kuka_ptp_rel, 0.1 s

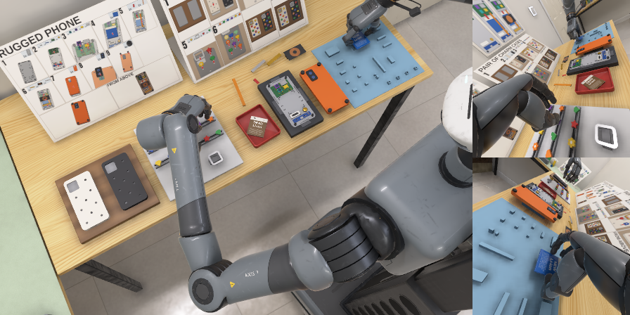R joints 39 83 -55 95 122 -54 -68, 524 -352 26, 0 0 -100, 31 95 0, 26, tips 17 18 108, 27 77 109, 6 44 66, -13 42 59. L joints 19 50 -12 108 84 -70 -31, 560 211 104, 3 -18 -98, -49 86 -17, 21, tips 17 -28 123, 25 -66 125, 6 -65 125, -14 -66 121. Torso joints 629. Base. Camera 62 438 1147, 32 -21 -93, -61 -79 -3

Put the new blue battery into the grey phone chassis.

R: PTP_REL {A1 0.26, A2 0.69, A3 0.41, A4 0.72, A5 0.21, A6 -0.38, A7 0.61}
R: GRIP(11.2)
L: GRIP(20.8)
